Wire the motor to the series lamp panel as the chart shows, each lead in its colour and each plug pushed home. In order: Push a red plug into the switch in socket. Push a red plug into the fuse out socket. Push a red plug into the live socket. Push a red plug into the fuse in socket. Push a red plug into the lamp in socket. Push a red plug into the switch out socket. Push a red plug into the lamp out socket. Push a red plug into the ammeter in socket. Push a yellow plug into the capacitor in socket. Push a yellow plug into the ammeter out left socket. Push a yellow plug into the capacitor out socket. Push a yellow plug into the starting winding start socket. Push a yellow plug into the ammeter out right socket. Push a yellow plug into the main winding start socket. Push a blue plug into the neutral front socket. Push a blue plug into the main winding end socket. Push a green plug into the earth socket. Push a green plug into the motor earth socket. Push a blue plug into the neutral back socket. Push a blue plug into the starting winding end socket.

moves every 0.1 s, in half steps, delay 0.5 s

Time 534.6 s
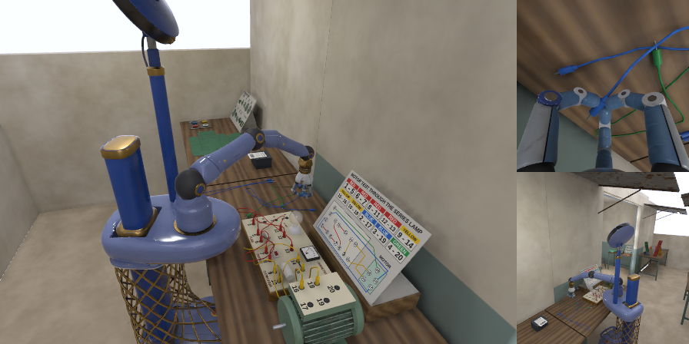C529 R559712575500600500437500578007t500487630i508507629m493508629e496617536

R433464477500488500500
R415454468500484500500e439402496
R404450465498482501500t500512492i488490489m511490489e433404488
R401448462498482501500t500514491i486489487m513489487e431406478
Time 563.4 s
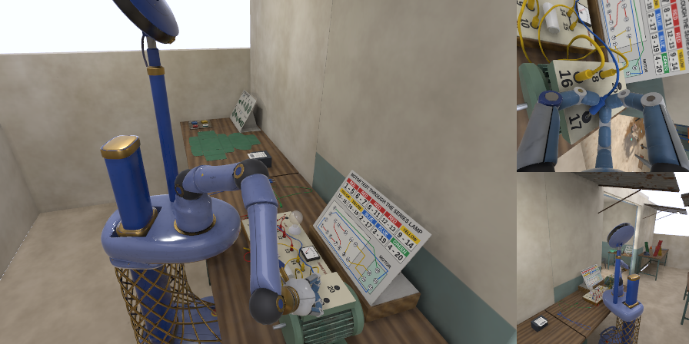C529 R543672391555557561583459463007t500486633i508508631m494508631e498598424

hold
R495500496i492492493
R492498493m506493494
R490498490500500504500
R488496486501496511500t500509495m505493495
R487498484501492520500i492492493
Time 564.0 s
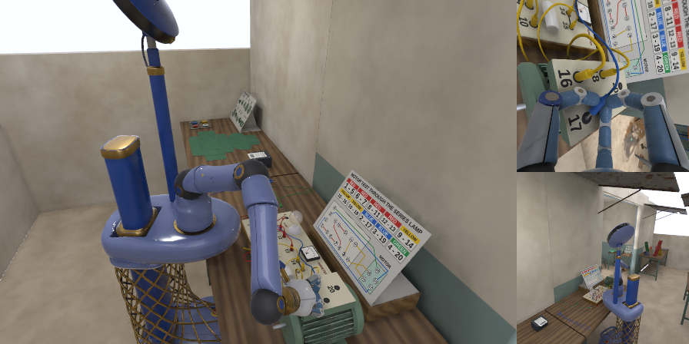C529 R543672391555557561583459463007t500486633i508508631m494508631e498598424

R490498481500490530500t500508495m504493495e495514487
R493500483489490535500i492494494m503493495
R498500488480490538500m502493496
R503500494472492537500t500508495m501493497
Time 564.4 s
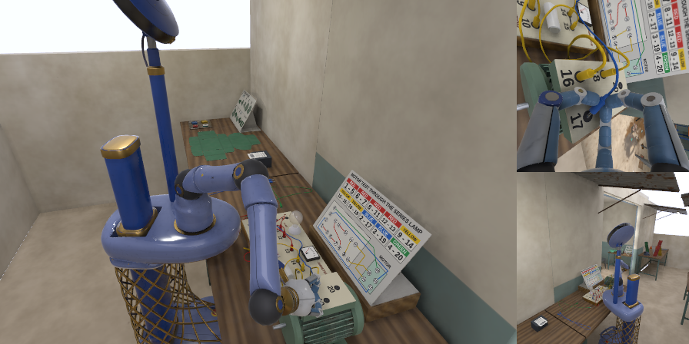C529 R542671390554558561584461463007t500486633i508508632m495508631e497599423

R503500494470494537500
R502500495465496532500
R503502496461496530500
R504500500457498525500
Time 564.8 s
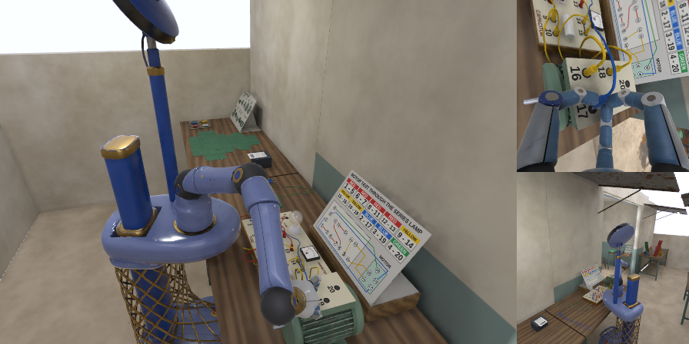C529 R540671387536571561593479470007t500486633i509507631m496509630e499600424

R504500498454498520500
R503500496454498516500e526478586
R502500495456500512500
R502500495467500506500
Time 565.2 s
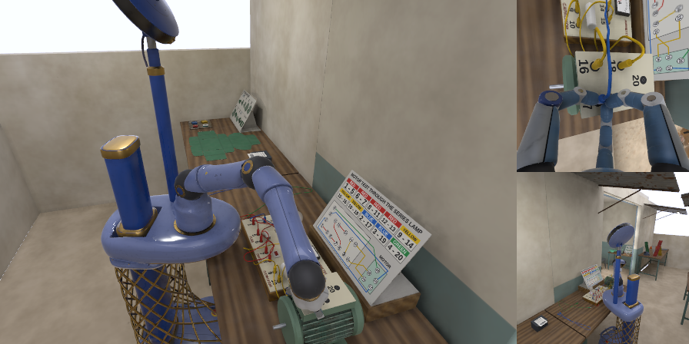C529 R540671386516587547597495476007t500486633i509507631m496508630e503598431

R502502495479500502500i493491493m503499498
R500502496489500501500m503500499
R501502497t500505497i498492497m500503501
Rm501499499
